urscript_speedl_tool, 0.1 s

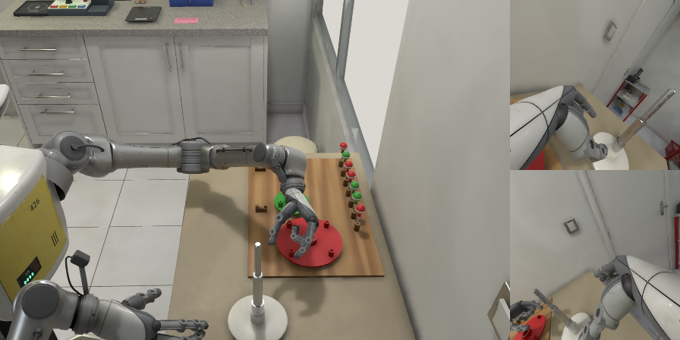R -145 728 504, 57 53 63, 73 2 -68, 104, tips 9 -10 133, 25 112 135, 7 113 135, -11 113 131. L 71 836 754, -50 49 -71, -83 -2 56, 36, tips 13 -15 134, 16 -86 136, 7 -47 80, -11 -44 71. Base. Camera 986, 0 62 78, 100 0 0

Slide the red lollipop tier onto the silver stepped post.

speedl(in_tool([0.000, 0.000, 0.000, 0.00, 0.00, 0.00]), a=5) # right
rq_move(0) # right
set_thumb([0.000, 0.000, 0.000]) # right
set_index([0.000, 0.000, 0.000]) # right
set_middle([0.000, 0.000, 0.000]) # right
set_ring([0.000, 0.000, 0.000]) # right
speedl(in_tool([-0.158, 0.030, -0.171, 0.32, -0.24, -0.22]), a=5) # left
rq_move(167) # left
set_thumb([0.000, 0.000, 0.000]) # left
set_index([0.000, 0.000, 0.000]) # left
set_middle([0.000, 0.000, 0.000]) # left
set_ring([0.000, 0.000, 0.000]) # left
set_base([0.000, 0.000, 0.00])
